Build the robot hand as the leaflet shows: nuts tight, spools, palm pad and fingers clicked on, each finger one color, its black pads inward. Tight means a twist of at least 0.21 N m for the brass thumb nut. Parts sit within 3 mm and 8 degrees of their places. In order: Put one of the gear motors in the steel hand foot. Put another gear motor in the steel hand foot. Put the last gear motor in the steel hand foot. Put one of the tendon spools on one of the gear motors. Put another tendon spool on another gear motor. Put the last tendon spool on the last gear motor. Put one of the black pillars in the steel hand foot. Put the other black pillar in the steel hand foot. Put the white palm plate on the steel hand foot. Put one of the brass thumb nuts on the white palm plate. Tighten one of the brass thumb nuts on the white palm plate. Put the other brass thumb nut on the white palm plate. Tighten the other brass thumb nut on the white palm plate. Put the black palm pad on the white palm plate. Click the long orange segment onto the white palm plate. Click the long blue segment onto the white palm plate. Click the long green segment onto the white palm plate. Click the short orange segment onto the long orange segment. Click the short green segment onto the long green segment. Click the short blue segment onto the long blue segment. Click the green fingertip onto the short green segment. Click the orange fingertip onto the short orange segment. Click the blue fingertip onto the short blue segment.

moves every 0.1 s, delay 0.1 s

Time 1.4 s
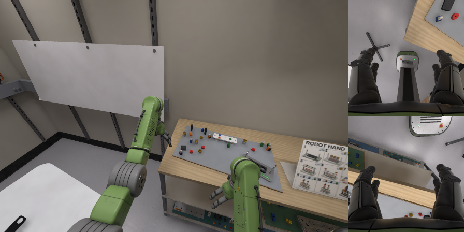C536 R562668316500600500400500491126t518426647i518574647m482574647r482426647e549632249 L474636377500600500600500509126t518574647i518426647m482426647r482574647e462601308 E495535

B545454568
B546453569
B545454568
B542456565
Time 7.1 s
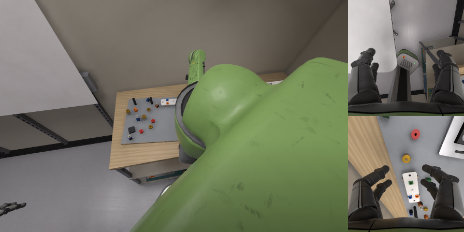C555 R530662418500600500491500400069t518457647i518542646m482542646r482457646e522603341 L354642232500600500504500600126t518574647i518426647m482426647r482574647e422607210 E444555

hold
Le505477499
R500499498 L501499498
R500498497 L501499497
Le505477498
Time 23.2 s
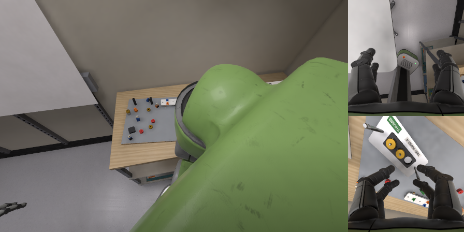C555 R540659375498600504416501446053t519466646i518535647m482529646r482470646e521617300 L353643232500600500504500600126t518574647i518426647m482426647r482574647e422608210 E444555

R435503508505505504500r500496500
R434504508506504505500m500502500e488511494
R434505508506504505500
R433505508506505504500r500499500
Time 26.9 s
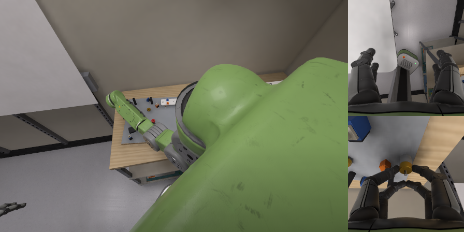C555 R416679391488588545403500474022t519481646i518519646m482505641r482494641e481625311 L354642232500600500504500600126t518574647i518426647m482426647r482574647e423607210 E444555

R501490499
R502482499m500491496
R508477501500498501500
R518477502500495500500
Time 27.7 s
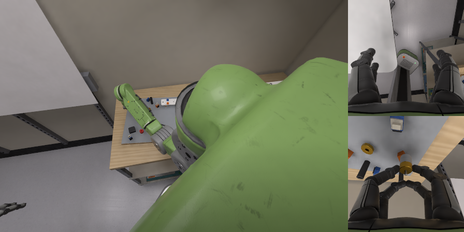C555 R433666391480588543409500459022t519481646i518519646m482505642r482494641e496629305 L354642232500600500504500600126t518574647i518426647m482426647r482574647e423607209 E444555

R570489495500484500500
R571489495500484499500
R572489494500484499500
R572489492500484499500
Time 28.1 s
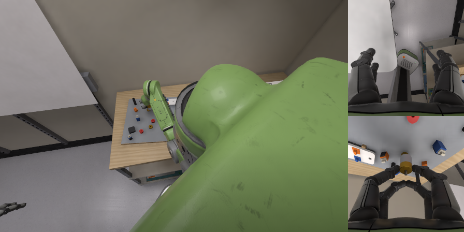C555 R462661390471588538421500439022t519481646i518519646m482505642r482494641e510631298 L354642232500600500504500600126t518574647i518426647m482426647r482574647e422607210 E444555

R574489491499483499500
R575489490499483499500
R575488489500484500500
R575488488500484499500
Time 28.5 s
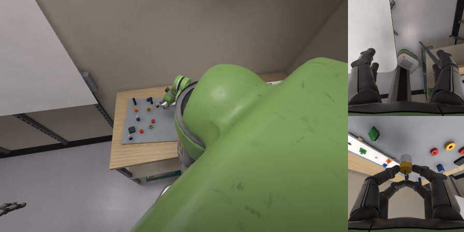C555 R493656386462588529438500421022t519481646i518519646m482505642r482494641e517629296 L354642232500600500504500600126t518574647i518426647m482426647r482574647e422607210 E444555

R575488486499484499500
R574488484499484499500
R571492482499484499500
R564498481499485499500
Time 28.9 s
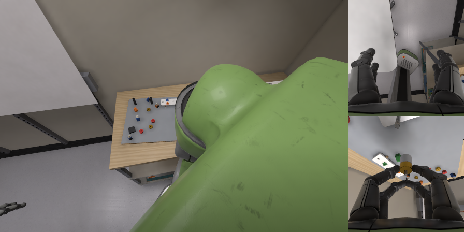C555 R524651379457588520458500409022t519481646i518519646m482505642r482494641e525621300 L353642232500600500504500600126t518574647i518426647m482426647r482574647e422607210 E444555

R547515483500489499500
R530532486500493499500
R514540492499496499500e502505497
R505537497
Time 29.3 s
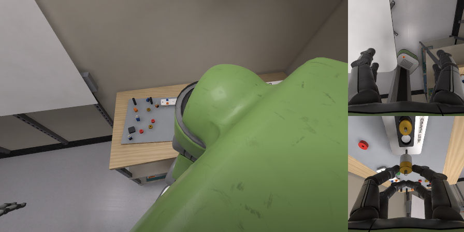C555 R541660373454588513472500404022t519481646i518519646m482505642r482494641e529619301 L353642232500600500504500600126t518574647i518426647m482426647r482574647e422607210 E444555

R501523498
R500508498
R501500499
hold
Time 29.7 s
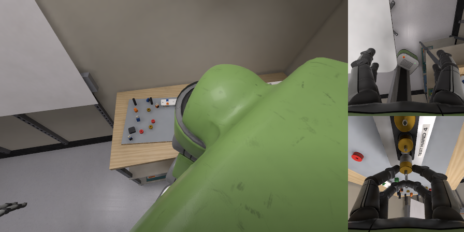C555 R542669373454588512473499404022t519481646i518519646m482505642r482494641e529622300 L353643232500600500504500600126t518574647i518426647m482426647r482574647e422608210 E444555

R501500499
R501504499
R501508499
R501509499
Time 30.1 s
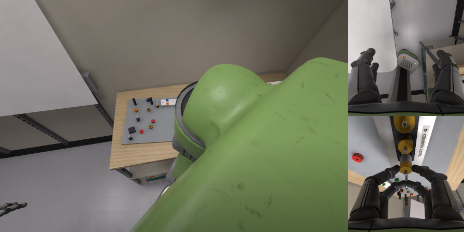C555 R542671373455588512472499404022t519481646i518519646m482505642r482494641e529622301 L353643232500600500504500600126t518574647i518426647m482426647r482574647e422608210 E444555

R501508499
R501507499
R501507499
R501506499
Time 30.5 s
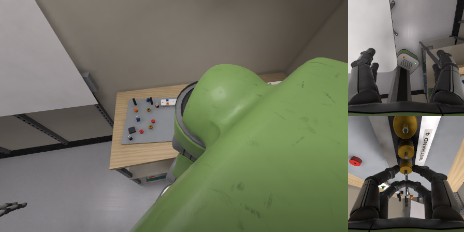C555 R542675373455588512472499404022t519481646i518519646m482505642r482494641e529624301 L353643232500600500504500600126t518574647i518426647m482426647r482574647e422608210 E444555

R501504499
R501502499
hold
hold
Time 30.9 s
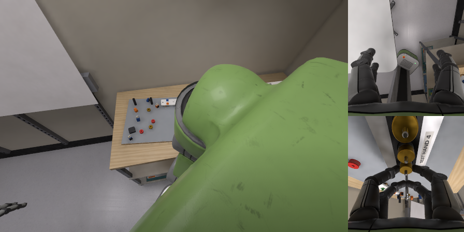C555 R542676373455588513472499404022t518481646i518519646m482505642r482494641e529624300 L353643232500600500504500600126t518574647i518426647m482426647r482574647e422608210 E444555

R501499499t500509497i500487496m500495498r500505498
R501498499t500501500i500499500m500499500r500501500
R501497499t500499500i500501500m500501500r500499500
R501494499t500499500i500501500m500502500r500499500
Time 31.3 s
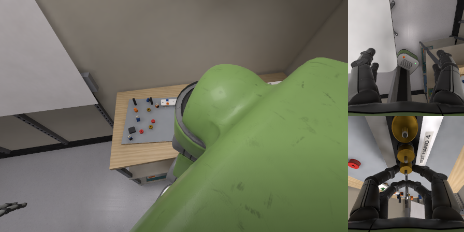C555 R542676373455588513472499404025t518480647i518521647m482506642r482493642e529624300 L353643232500600500504500600126t518574647i518426647m482426647r482574647e422608210 E444555

R500485499t500498500i500501500m500502500r500498500
R500475501t500498500i500502500m500503500r500497500
R501467509499502497500t500492499i500508499m500515502r500486502
R502467520497505493500t500487500i500513500m500522504r500478504
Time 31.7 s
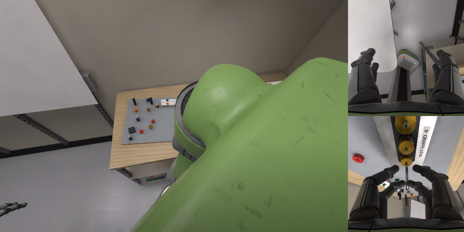C555 R542668374455589513472500404029t518478647i518523647m482509642r482490642e529622301 L353643232500600500504500600126t518574647i518426647m482426647r482574647e422608210 E444555

R503484539494510486500t500490500i500510500m500520503r500480503
R505506557492514481500m500513502r500487502
R506523566491516479500m500507501r500493501
R506532564490516479500
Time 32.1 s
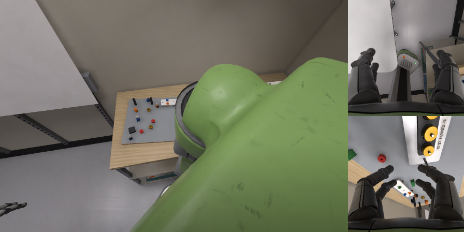C555 R545667396482598507454498411051t518466646i518534647m482532646r482468646e531617320 L353643232500600500504500600126t518574647i518426647m482426647r482574647e422608210 E444555

R505532549493513483500
R503526530496508489500
R502515512499504494500
R501504502
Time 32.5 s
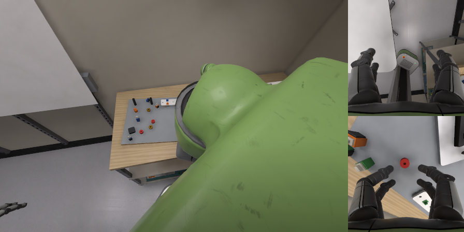C556 R547678410499600499443499418051t518466646i518534647m482533647r482466647e530612335 L353643231500600500504500600126t518574647i518426647m482426647r482574647e422608208 E444555

hold
hold
hold
hold
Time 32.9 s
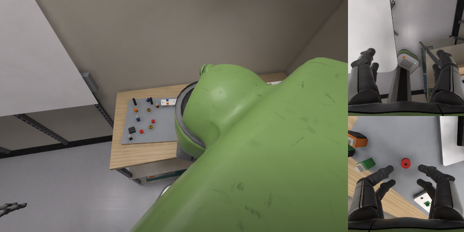C555 R547678411500600500442500418051t518466646i518534647m482533647r482466647e529613336 L353643232500600500504500600126t518574647i518426647m482426647r482574647e422608210 E444555

hold
R501500498
hold
hold
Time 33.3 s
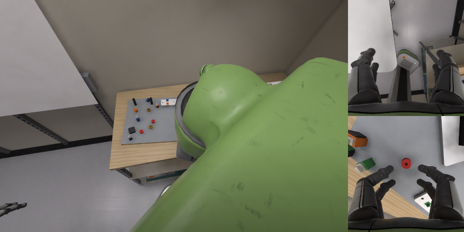C555 R547679411500600500442500418051t518466646i518534647m482533647r482466647e529613336 L353643232500600500504500600126t518574647i518426647m482426647r482574647e422608209 E444555

hold
hold
R500509499t500505500i500495500m500495500r500506500
R500518499t500511500i500489500m500489500r500511500
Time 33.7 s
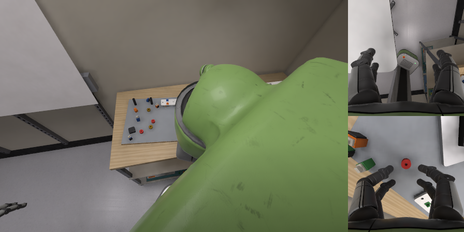C555 R547680411500600500442500418050t518467646i518533647m482533647r482467647e529613336 L353643232500600500504500600126t518574647i518426647m482426647r482574647e422608210 E444555

R500518498t500512500i500488500m500488500r500512500
R500512498t500512500i500488500m500488500r500512500
R500506498t500511500i500488500m500489500r500511500
Rt500504499i500493498m500493498r500507498
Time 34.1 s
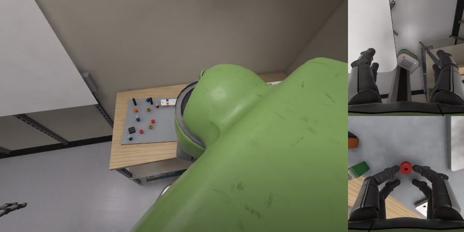C555 R547686411500600500442500418022t518482647i518520647m482518647r482482647e529615336 L353643232500600500504500600126t518574647i518426647m482426647r482574647e422608209 E444555

R500500498t500509496i500485494m500487494r500513494
Rt500515493i500476489m500481491r500519491
Rt500516493m500483492r500517492
Rt500518493i500476490m500488495r500512495
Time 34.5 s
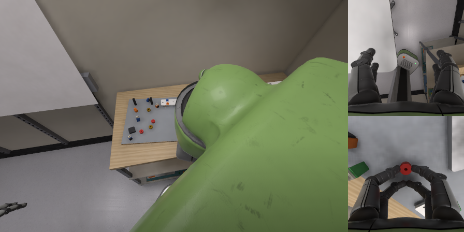C555 R547687411500600500442500418019t518483646i518518646m482506641r482494641e529615336 L353643232500600500504500600126t518574647i518426647m482426647r482574647e422608209 E444555

hold
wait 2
R500498497
hold
hold
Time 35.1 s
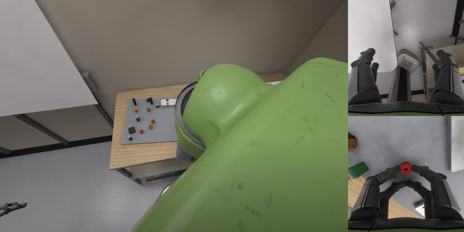C555 R547686410500600500442500418019t518483646i518518646m482506642r482494642e529615335 L353643232500600500504500600126t518574647i518426647m482426647r482574647e422608209 E444555

hold
R500491499
R501484498500501500500
R503482492500504500500
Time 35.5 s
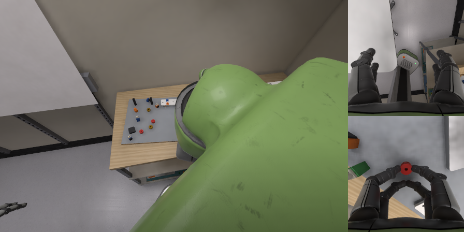C555 R547683410500600500442500418019t518483646i518518646m482506642r482494642e529614335 L353643232500600500504500600126t518574647i518426647m482426647r482574647e422608209 E444555

R506483483500508500500
R510483469500515500500
R515483456500522500500
R519484448500526501500
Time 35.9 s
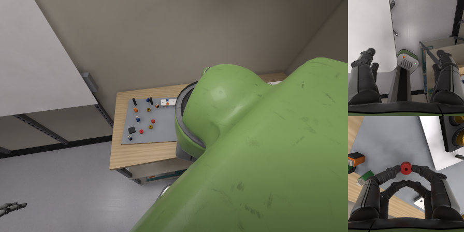C555 R551676398501600501426501433019t518483646i518518646m482506642r482494642e529619324 L353643231500600500504500600126t518574647i518426647m482426647r482574647e422608209 E444555

R520484447499527501500
R519484447498527500500
R518485451498525500500
R514486463499519500500
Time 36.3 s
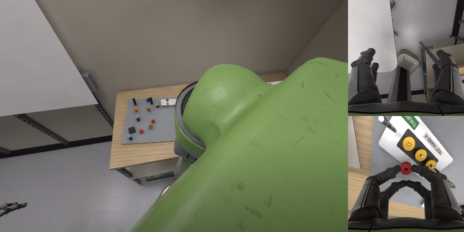C555 R559669377500600501406501465019t518483646i518518646m482506642r482494642e528623308 L353643232500600500504500600126t518574647i518426647m482426647r482574647e422608210 E444555

R509489476499512500500
R505495488
R503502496498502501500
Re500493500
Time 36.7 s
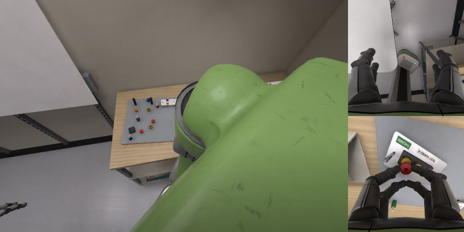C555 R562667371500600501403500476019t518483646i518518646m482506642r482494642e528623304 L353643232500600500504500600126t518574647i518426647m482426647r482574647e422608210 E444555

hold
hold
hold
R500505498
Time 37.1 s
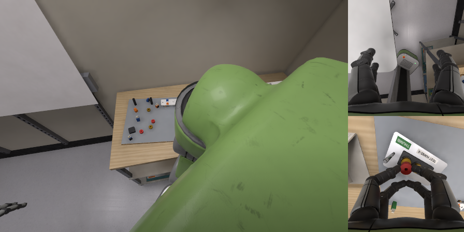C555 R562667371500600500403500476019t518483646i518518646m482506642r482494642e528622304 L353643232500600500504500600126t518574647i518426647m482426647r482574647e422608210 E444555

R500511499
R500511499
R500509499
R501508499
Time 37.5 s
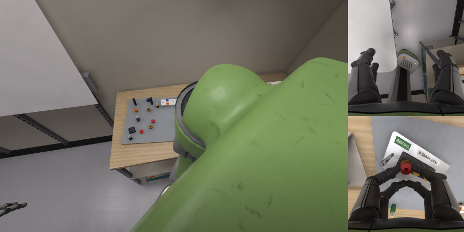C555 R562672371500600500403500476019t518483646i518518646m482506642r482494642e528624303 L353643232500600500504500600126t518574647i518426647m482426647r482574647e422608210 E444555

R500507499
R500506499
R500505499
hold
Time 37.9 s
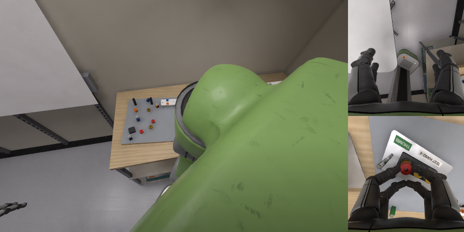C555 R562674371500600500403500476019t518483646i518518646m482506642r482494642e528625303 L353643232500600500504500600126t518574647i518426647m482426647r482574647e422608210 E444555

hold
R500500498
R500498498
R500498499
hold
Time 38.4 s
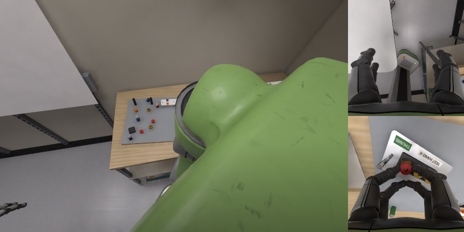C555 R562674371500600500403500476019t518483646i518518646m482506642r482494642e528625303 L353643232500600500504500600126t518574647i518426647m482426647r482574647e422608210 E444555

hold
hold
Rt500509497i500487496m500494498r500506498
Rt500499500i500499500m500499500r500501500
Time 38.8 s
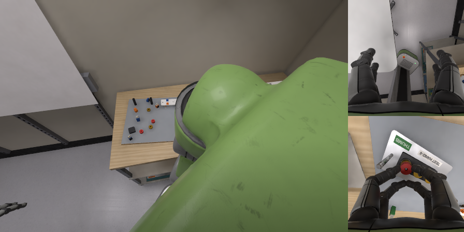C555 R562674371500600500403500476019t518483646i518518646m482506642r482494642e528625303 L353643232500600500504500600126t518574647i518426647m482426647r482574647e422608210 E444555

Ri500501500m500501500r500499500
Rt500499500i500501500m500501500r500499500
Rt500499499i500502499m500502499r500498499
Rt500498500i500502500m500502500r500498500
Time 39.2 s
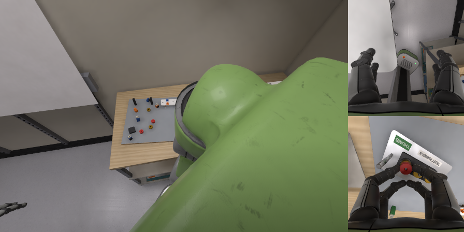C555 R562674371500600500403500476024t518481647i518520647m482508643r482493643e528625303 L353643232500600500504500600126t518574647i518426647m482426647r482574647e422608210 E444555

Rt500491500i500508500m500513502r500486502
Rt500487500i500513500m500521503r500479503
Rt500489500i500512500m500521503r500479503
Rt500494500i500507500m500515502r500486502
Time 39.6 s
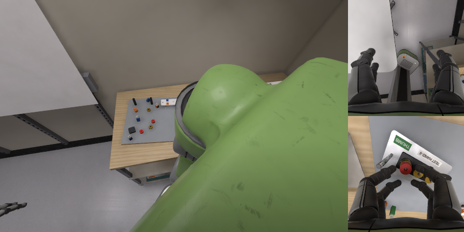C555 R562674371500600500403500476048t518468646i518532647m482526645r482474645e528625303 L353643232500600500504500600126t518574647i518426647m482426647r482574647e422608210 E444555

Rr500492501
hold
hold
R501497499
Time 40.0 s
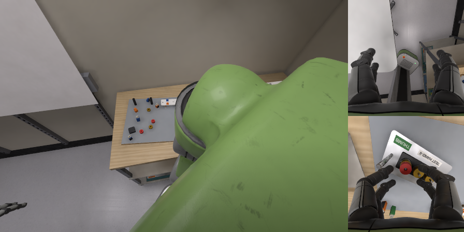C555 R562674371500600500403500476052t518466647i518534647m482533646r482467646e528625303 L353643232500600500504500600126t518574647i518426647m482426647r482574647e422608210 E444555

R501493499m500501500
R500489499
R495484499500501500500
R486478500500504500500
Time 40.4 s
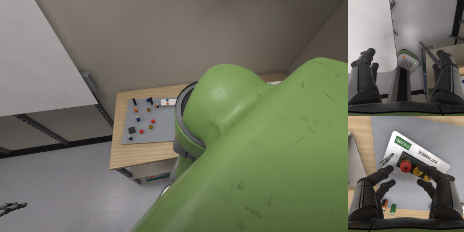C555 R561669371500600500403500477052t518466647i518534647m482534646r482466646e528623303 L353643232500600500504500600126t518574647i518426647m482426647r482574647e422608210 E444555

R470476501500509500500
R452476502500515500500
R439481502500519500500
R434490502500521501500
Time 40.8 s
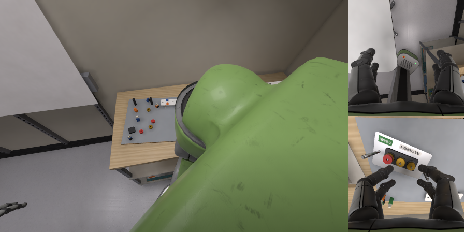C555 R542660372501600501400501497052t518466647i518534647m482534646r482466646e522621301 L353643232500600500504500600126t518574647i518426647m482426647r482574647e422608210 E444555

R432500503500521501500
R431509503499521501500
R431515502499521501500
R432518502500521501500
